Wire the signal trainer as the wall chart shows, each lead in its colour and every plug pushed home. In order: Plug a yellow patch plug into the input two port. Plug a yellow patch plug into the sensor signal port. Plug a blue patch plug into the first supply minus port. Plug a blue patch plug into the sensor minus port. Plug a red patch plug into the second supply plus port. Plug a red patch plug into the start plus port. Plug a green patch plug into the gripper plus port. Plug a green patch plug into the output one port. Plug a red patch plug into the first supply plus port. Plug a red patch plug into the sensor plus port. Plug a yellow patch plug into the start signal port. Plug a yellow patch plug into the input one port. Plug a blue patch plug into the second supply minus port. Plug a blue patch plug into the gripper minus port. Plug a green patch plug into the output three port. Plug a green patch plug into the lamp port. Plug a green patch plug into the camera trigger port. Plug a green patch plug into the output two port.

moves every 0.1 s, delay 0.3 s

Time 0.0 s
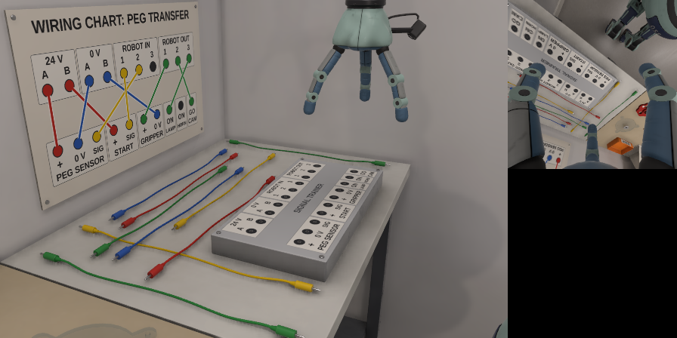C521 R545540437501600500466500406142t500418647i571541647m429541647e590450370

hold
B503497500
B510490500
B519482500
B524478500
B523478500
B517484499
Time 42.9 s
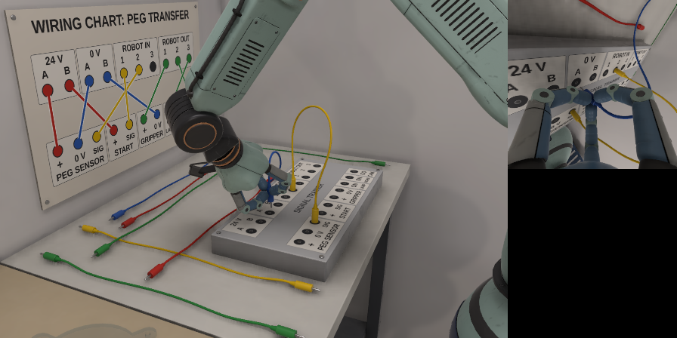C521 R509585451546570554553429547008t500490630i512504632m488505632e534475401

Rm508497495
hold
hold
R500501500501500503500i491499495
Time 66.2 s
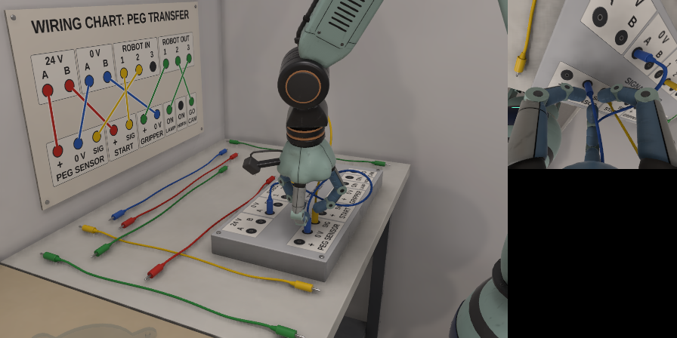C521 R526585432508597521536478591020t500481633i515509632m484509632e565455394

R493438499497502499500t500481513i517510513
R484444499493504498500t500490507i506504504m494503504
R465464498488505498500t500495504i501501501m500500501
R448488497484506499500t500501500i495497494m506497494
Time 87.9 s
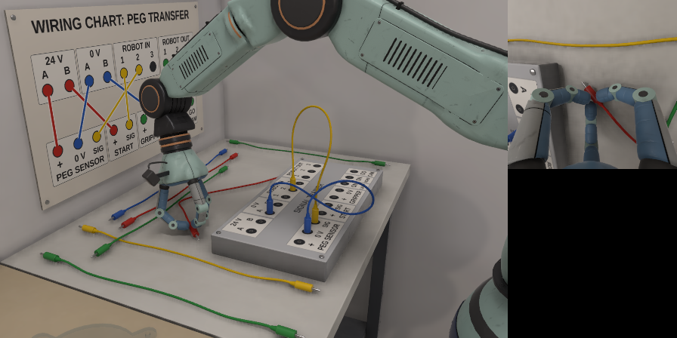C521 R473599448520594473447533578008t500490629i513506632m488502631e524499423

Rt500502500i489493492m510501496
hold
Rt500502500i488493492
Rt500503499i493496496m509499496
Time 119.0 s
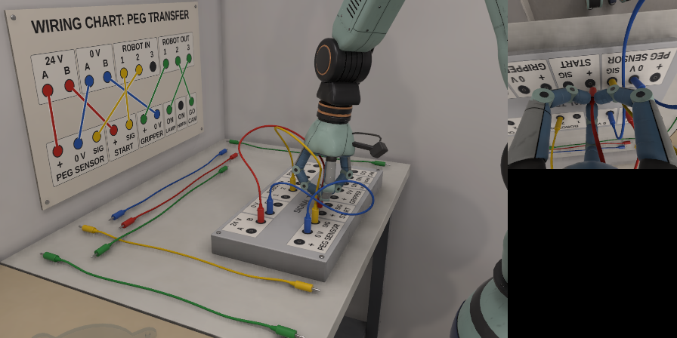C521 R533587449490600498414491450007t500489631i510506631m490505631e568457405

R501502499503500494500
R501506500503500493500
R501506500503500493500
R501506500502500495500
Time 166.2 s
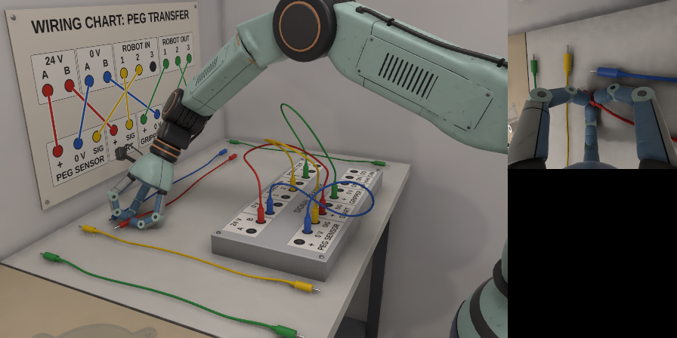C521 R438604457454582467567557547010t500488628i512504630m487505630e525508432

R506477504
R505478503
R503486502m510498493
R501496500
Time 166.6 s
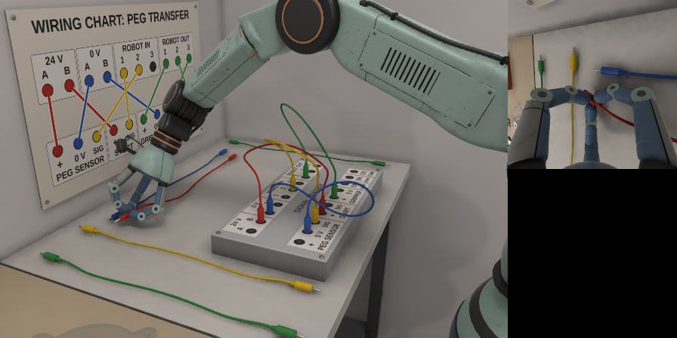C521 R439599457453582467567557547009t500488629i512504631m487505631e527504431

Ri490500494
hold
R500498500501500500500
R500490500502500499500t500500501
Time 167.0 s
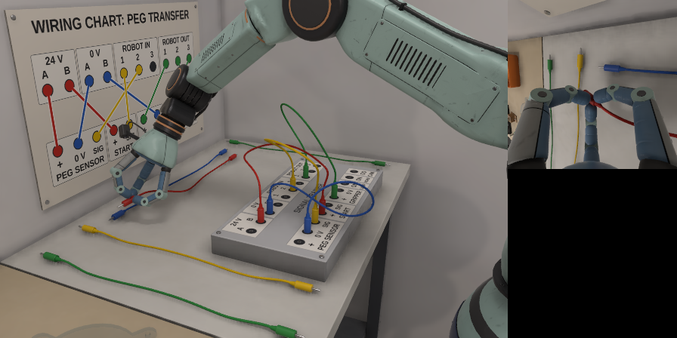C521 R441593458453582467567557547009t500488629i512504630m487505631e529500431

R501480498504499496500t500499501
R507471492510498491500i491501495
R515465484515497487500m510499494
R525466475518496483500
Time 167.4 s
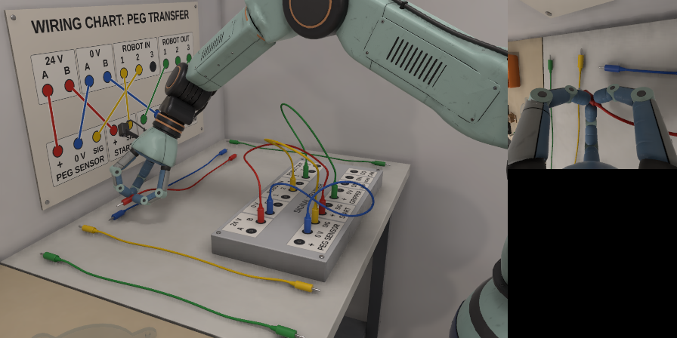C521 R441591458454583468568556548009t500488629i512504630m487505631e529499430

R533471468520495481500
R538477464521495480500
R540481462522495479500
R540483461522495479500
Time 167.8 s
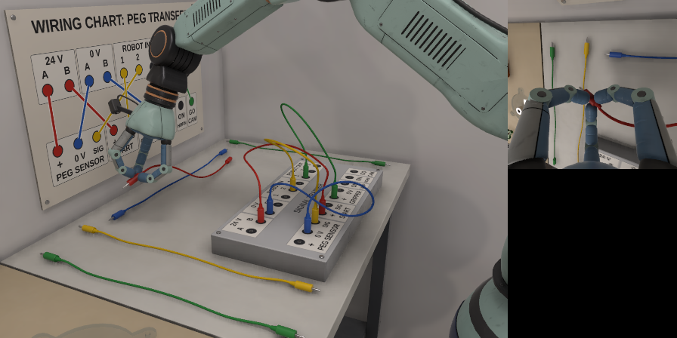C521 R450576451474596487574528562010t500487630i511505630m487505631e534480414

R540484462521496480500
R542486463521496480500
R544490465521495479500
R546503474522495479500
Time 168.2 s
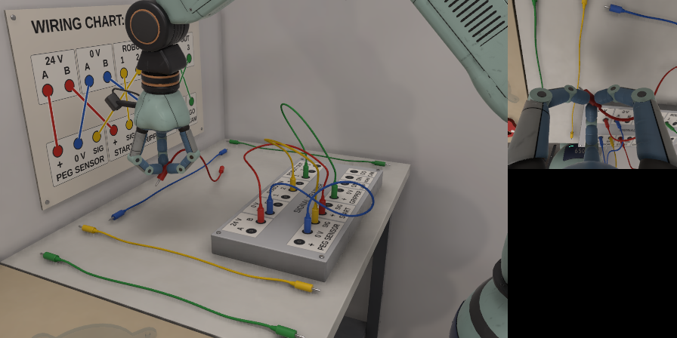C521 R466569437498599515572491569010t500487630i511506630m488505631e540470401

R545517486521496481500
R537530501515497485500
R527537513509498491500
R517534517504500495500
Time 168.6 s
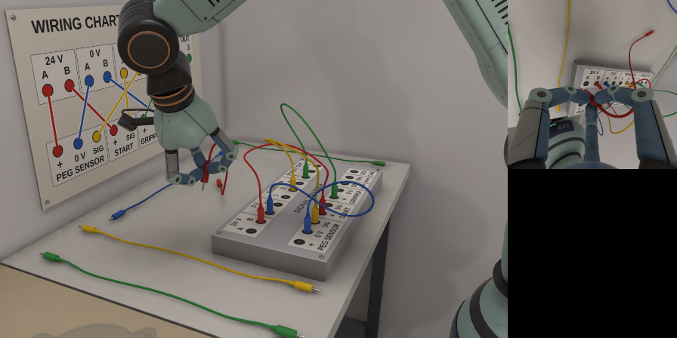C521 R488566424525583550556446563010t500487630i511506630m488505630e543466388

R511527515501500498500
R507519511t500500501i492499495
R505512507
R503507504
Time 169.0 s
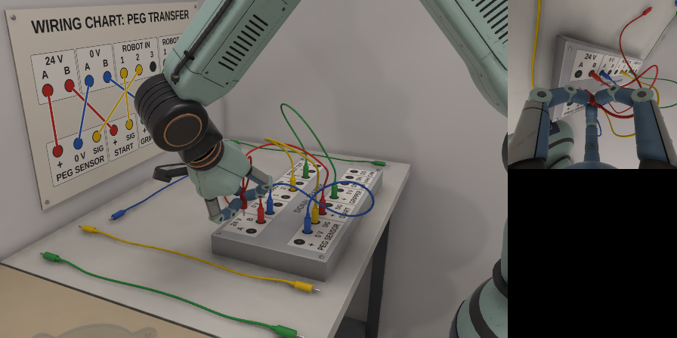C521 R499580430533573560547432556010t500487630i511506630m488505630e536471389

R501503502
R500501501
hold
hold
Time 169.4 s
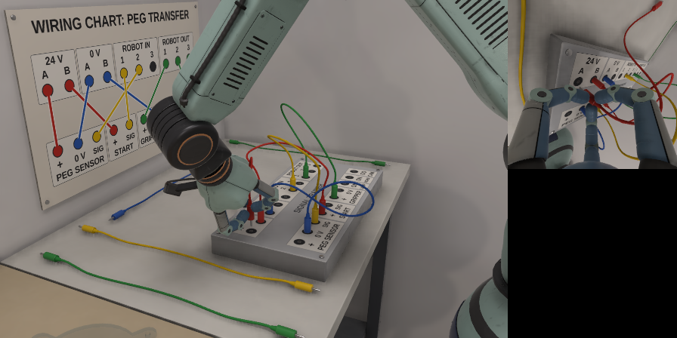C521 R501585432533573560547432557010t500487631i511506630m488505630e535472390

hold
hold
hold
R501502501501500504500
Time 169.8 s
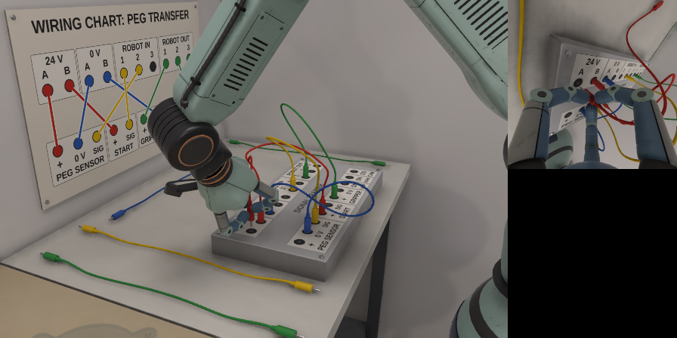C521 R501585433533573560547432557010t500486631i511506630m488505630e535472391

R501504502502500507500
R501505502501500505500
R500505501500500502500
R500505500
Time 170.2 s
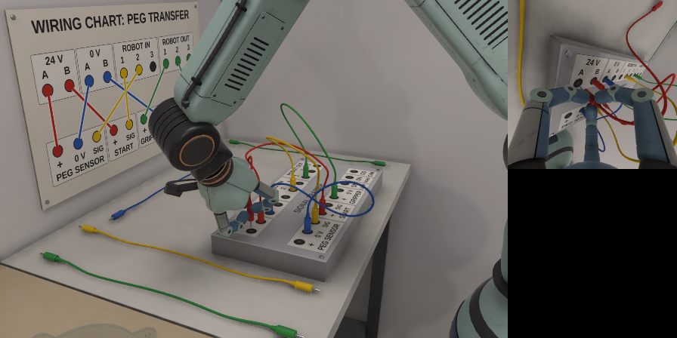C521 R501586433530574561550434556010t500486631i511506630m488505631e536471391

R500505500
R500505500
R500505500
Ri492498495
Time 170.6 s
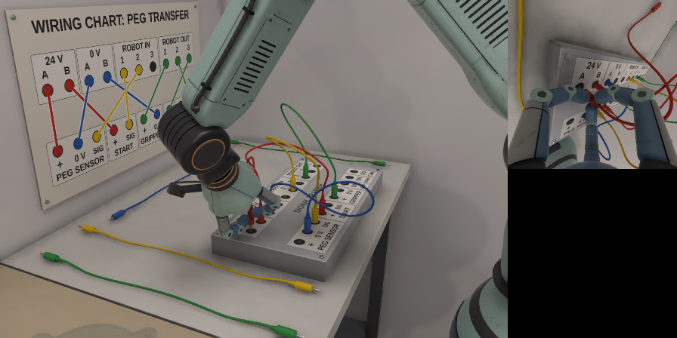C521 R501587433528574561552435556010t500486631i511506630m488505631e535472391

R500502500
hold
Rt500500499
Rm508497494
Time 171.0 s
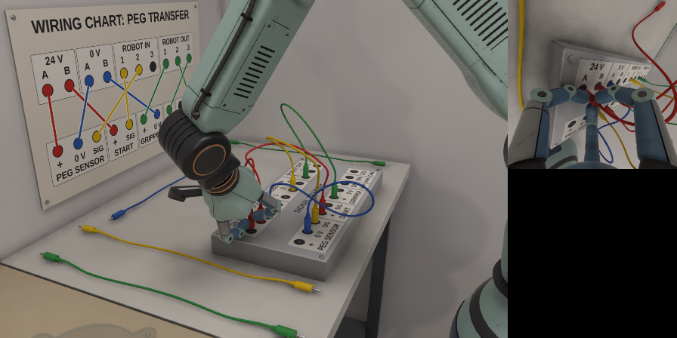C521 R501589433528574561552435556010t500487631i512506630m488506630e534473391

R500501500499500500500i494499496m506498495
R500500501493500502500t500500501i498500499m502499499
R500499501487500505500t500500501i500500501m500500501
R501499502485500506500
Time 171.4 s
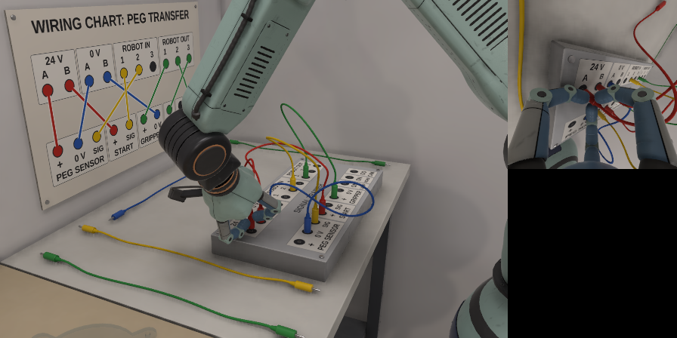C521 R501589433528574561552435556010t500487630i512506630m488506630e534473391

R501499502484500505500m501500500
R501499502483500505500i499500500
R501499502484500506500
R501499502484500506500
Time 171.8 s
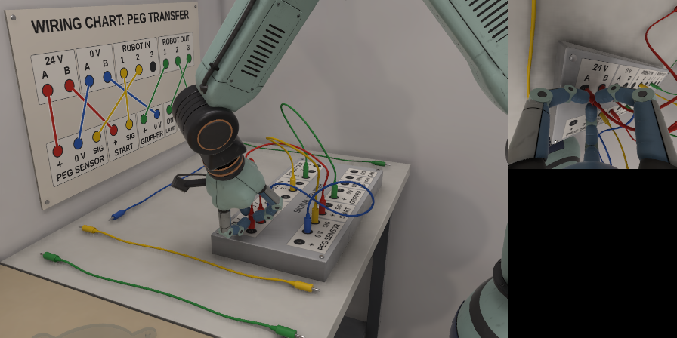C521 R501589433522587543556452568011t500487631i512506631m487505631e541468395

R501500502485499505500
R500500502490499503500m502501499
hold
Rm502501499
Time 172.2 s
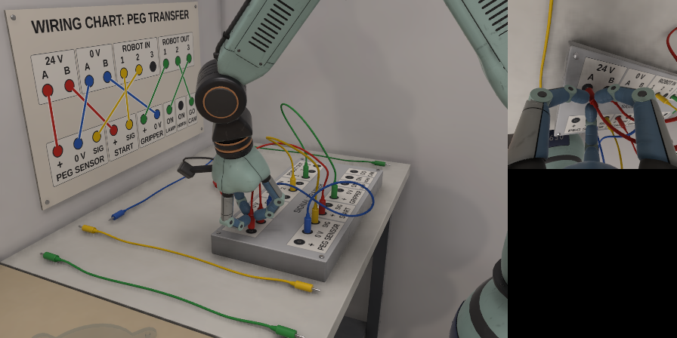C521 R501589433515596524559472576011t500487631i512505631m487505631e546465398

Rt500503502i501502502m499503502
Rt500502499i496499499m503499499
Rt500507495i490495493m510495493
Rt500511491i484491487m516490487
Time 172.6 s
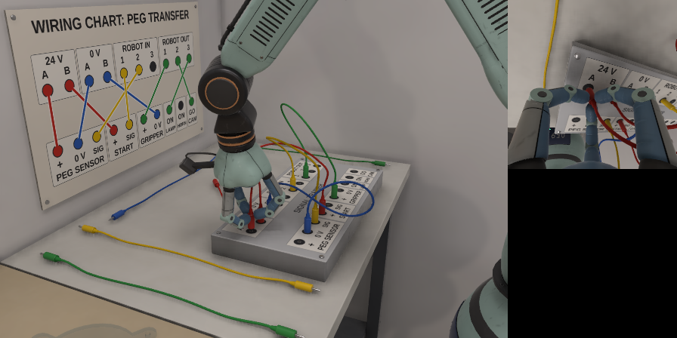C521 R501589433514597518558477578010t500487631i512506631m488506631e547465400

Rt500512491i484491487m516491487
R500501500
R500503500t500513490i484491486m517491486
R500505500
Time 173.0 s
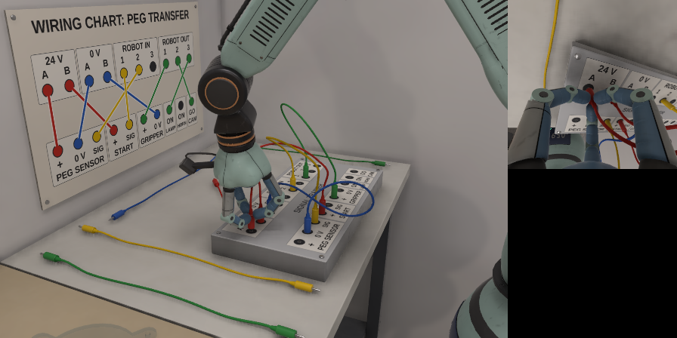C521 R501589433514597518558477578008t500488631i510505630m489506630e547465400

R500507500
R500508500i484491487
R501509501
R500508501
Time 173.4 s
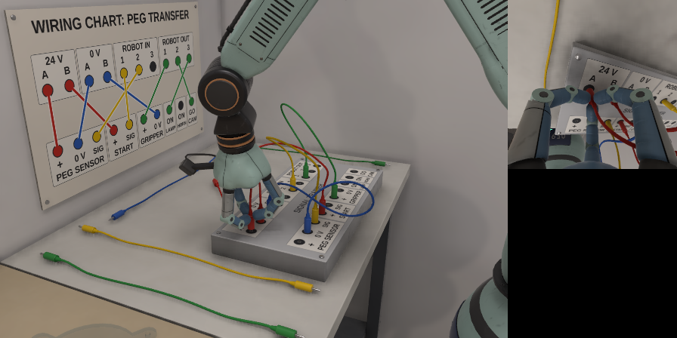C521 R501590433513597518559478578008t500488631i510505630m489506630e546465400

R500508501
R500508501500500500500
hold
hold
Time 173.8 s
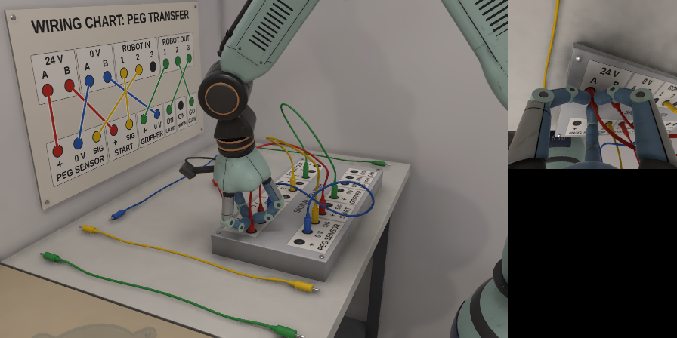C521 R501591433513597518559478578008t500489631i510506630m489507630e546466400

hold
R501503501
R501500501t500509494i487493490m513492490
R500499501t500503498i495497497m505497497
R500496501t500499500i500501500m500501500
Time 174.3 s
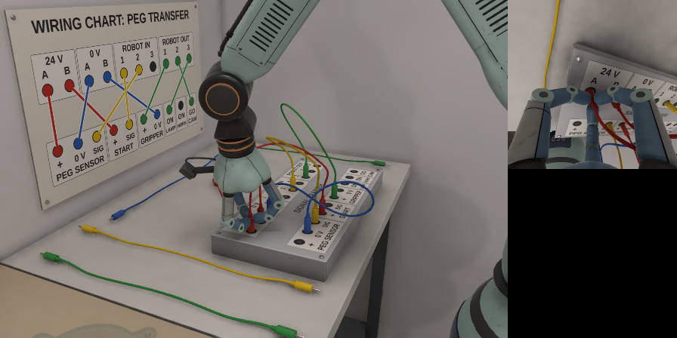C521 R501591433513597518559478578008t500489630i510506630m489507630e546466400

R500488501t500497499i503502500m498502500
R500477500t500500499i500501500m500501500
R500464500t500497500i504502500m497502500
R500452500t500493501i506504501m493503501
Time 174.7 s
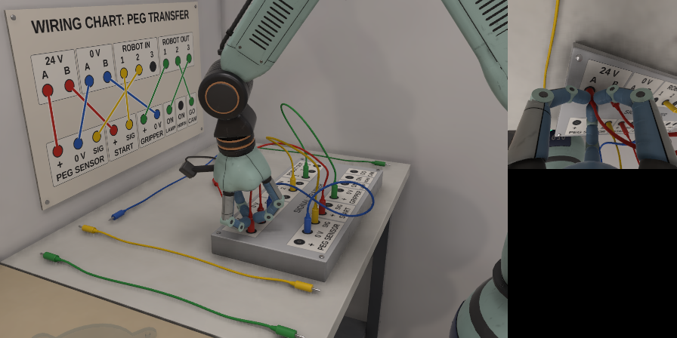C521 R501590433513597518559478578008t500488631i510505630m489507630e547465399

R501443500t500481504i517510504m483510505
R500438500500499499500t500479510i522513515m474514516
R499445503500489498500t500475515i520511514
R497454507499478496500i514508510m486508509
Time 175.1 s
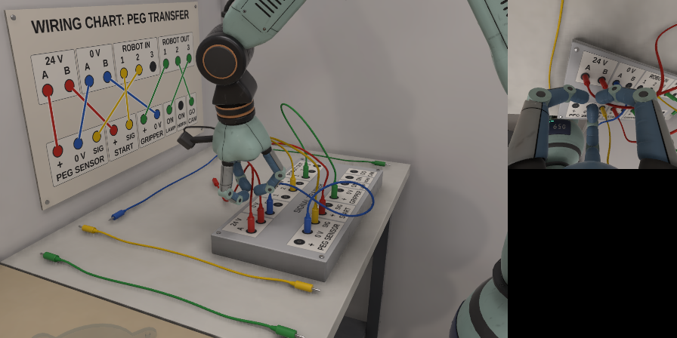C521 R501572433513597518559478578019t500482631i515508631m484509631e558458395

R495462513499471494500i508504504m495503503
R492469518500466493500
R490477524500464493500
R489483529501463492500i501501500
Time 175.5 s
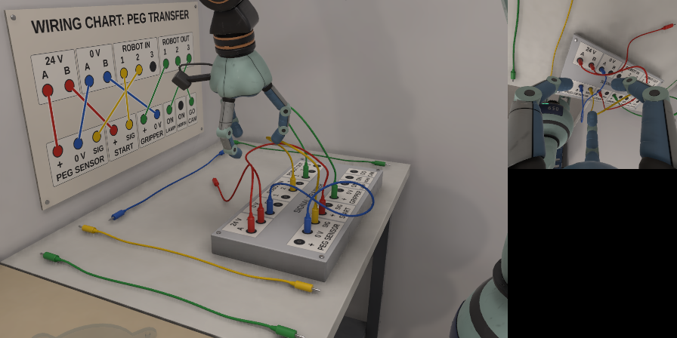C521 R500551434512597520544477587070t500456645i536521645m461522646e566455392

R488489532501464491500
R486494533501464491500
R486498533501464491500
R486501534502464490500
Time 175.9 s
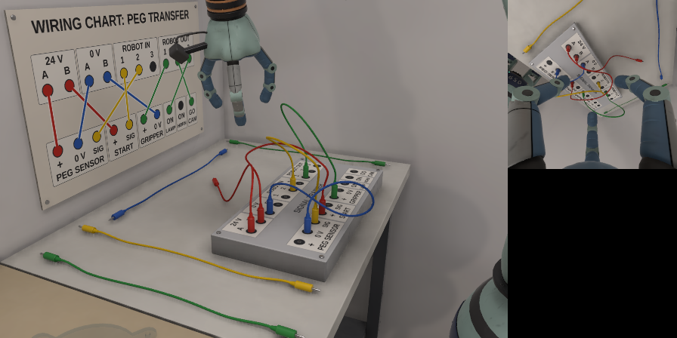C521 R496540445510596526491475596076t500454647i540523647m459523647e565455393

R487503534502465489500
R487505534502464488500
R489508533502465488500
R490512532502465488500
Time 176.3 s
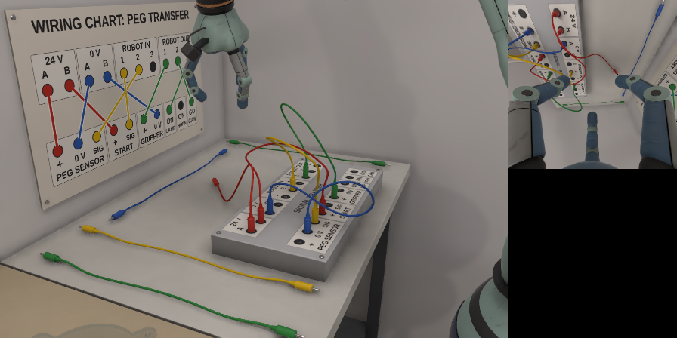C521 R489539461508594532433481572077t500454647i540523647m459523647e556460400

R491516531503465487500
R493520529503465487500
R495525526503466486500
R497528523503467485500
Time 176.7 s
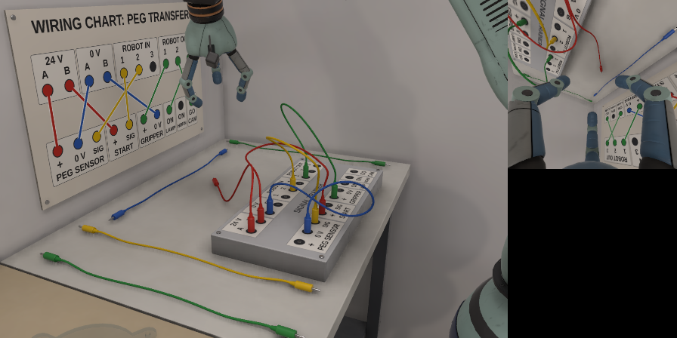C521 R485542474507592537406494533077t500454647i540523647m459523647e551464405

R499531520503466484500
R500532518503466484500
R501532516503467483500
R501533516503468483500
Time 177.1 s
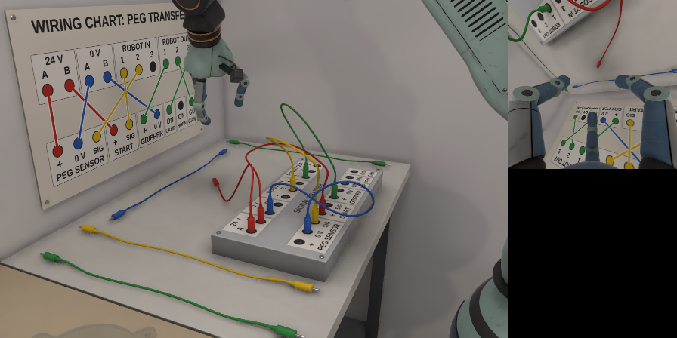C521 R482552486506590544403515482077t500454647i540523647m459523647e546470411

R501534516503468482500
R501533516503468482500
R502531515503470482500
R502528513503474483500
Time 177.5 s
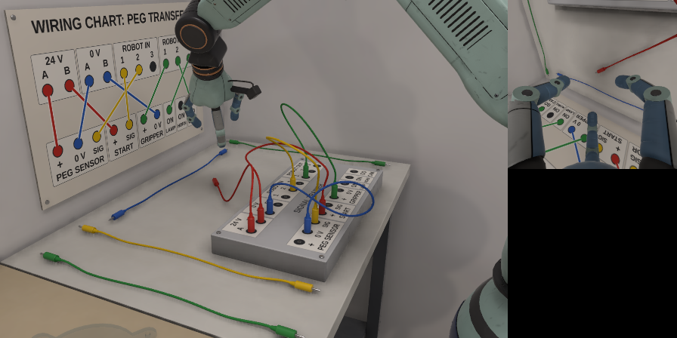C521 R482566494505586550431539439077t500454647i540523647m460523647e541475416

R501522510502479486500
R500515507502485490500
R501508504501492495500
R501503501
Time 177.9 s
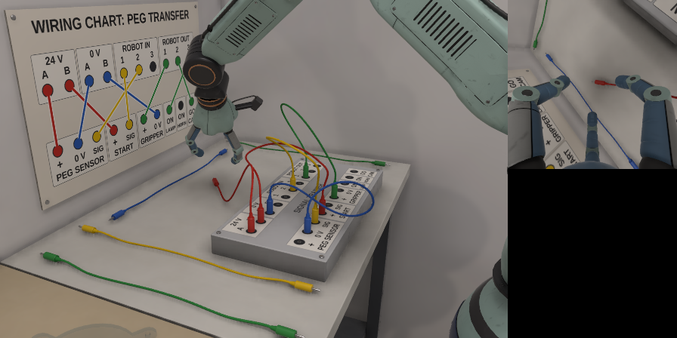C521 R483581502504583556482555419077t500454647i540523647m459523647e536483422

R500501500
R500501500501500500500
hold
R500500500500500500500
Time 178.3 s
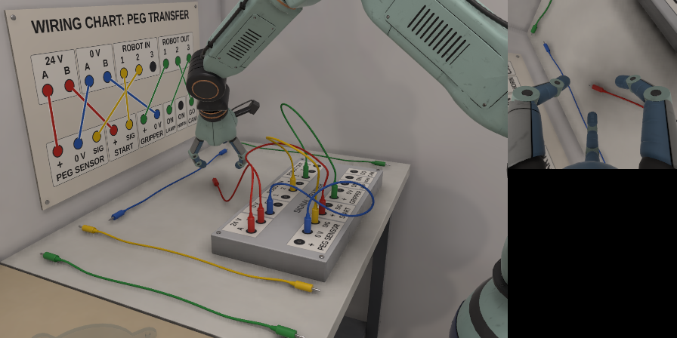C521 R483584503504582557494557418077t500454647i540523647m459523647e536484423

hold
hold
R500489500500499500500t500506495i495497496m505497496
R499482501500497500500t500510491i490494489m510494489
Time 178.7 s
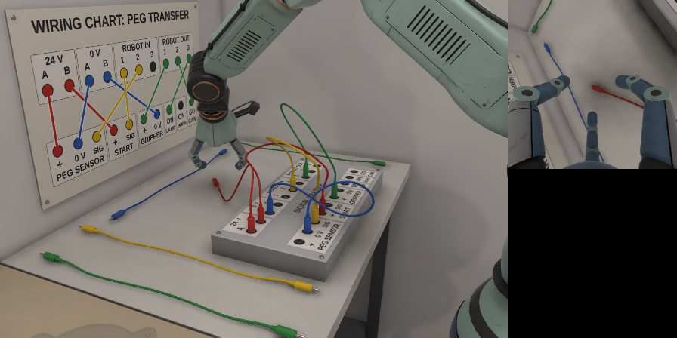C521 R483585503504582557495558418077t500454647i540523647m459523647e536484423

R497502505500488500500t500512487i488493487m511494487
R495528511500479500500t500512490i490494490m510494490
R496537513500478500500t500509494i490494495m510495495
R497534512500482500500t500505498i491495498m510495498
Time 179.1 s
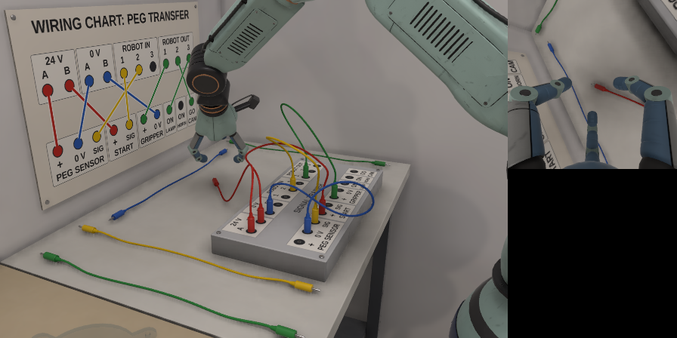C521 R482580504501582558498558418059t500462641i533519640m467519640e537482422

R498525508500490501500i495497499m505497499
R499517505t500502500i496498500m505497500
R499510503t500505500i496498500m504497500
Rt500507500
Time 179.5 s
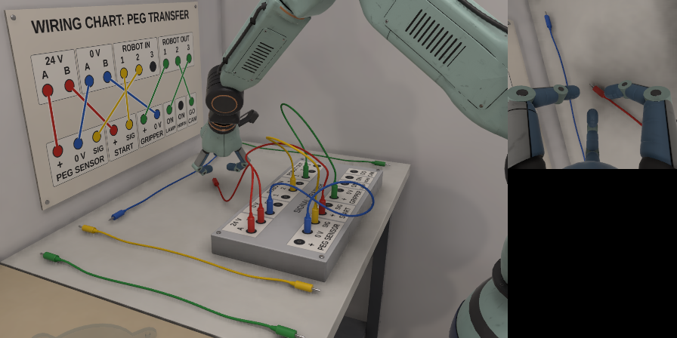C521 R480594508486582556520557421037t500472633i522513633m477513633e537487428

R500501501
R500500500t500504500
Rt500502498i496497498m505497497
Rt500501500i500500501m500501500
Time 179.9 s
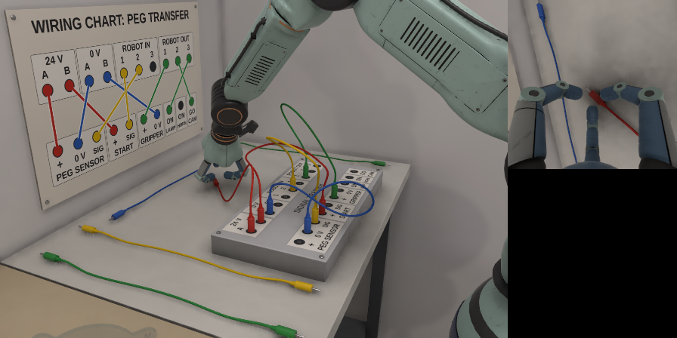C521 R480599510484582555522557421025t500478633i517510632m483510633e536490430

Rm499501500
hold
hold
R497505498
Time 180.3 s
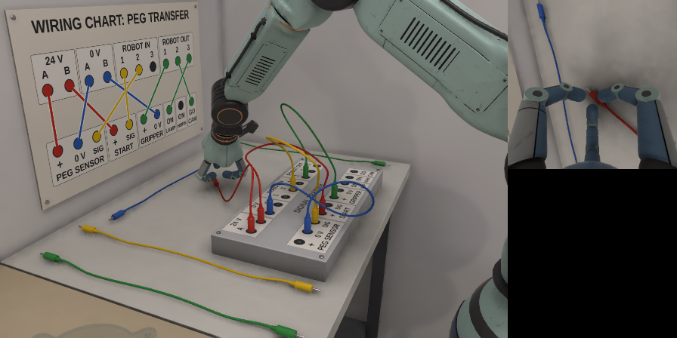C521 R480599510484582555522557421019t500481632i515508632m486508631e536490430

R494510496500499499500
R496511497
R499510499
R500508500
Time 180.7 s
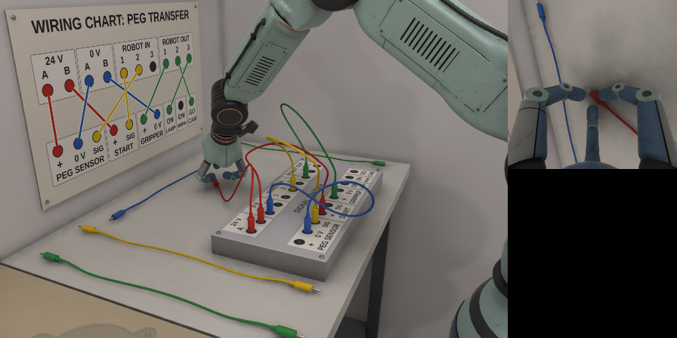C521 R479600509484582555522557421022t500481633i517510633m483510632e535491430

R500506500
R500505500m500500501
R500505501i500501500
Rt500505500i495499500m504499501
